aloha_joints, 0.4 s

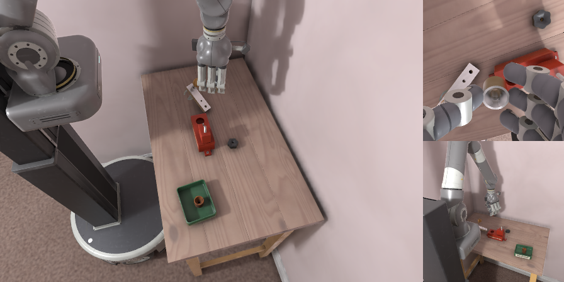R joints -11 24 -11 122 -2 40 97, 504 9 214, 0 1 -100, -41 -91 -1, 25, tips 0 -23 175, 30 19 177, 0 26 178, -30 19 177. Torso joints 867. Camera 342 -594 798, 14 54 -83, 97 -25 0
[-0.187, 0.410, -0.195, 2.138, -0.031, 0.701, 1.692, 0.17, 0.000, -0.023, 0.175, 0.030, 0.019, 0.177, 0.000, 0.026, 0.178, -0.030, 0.019, 0.177, 0.867]

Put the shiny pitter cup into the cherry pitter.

[-0.257, 0.357, -0.286, 2.200, -0.003, 0.699, 1.946, 0.06, 0.000, -0.018, 0.174, 0.030, 0.018, 0.177, 0.000, 0.017, 0.176, -0.030, 0.017, 0.176, 0.867]
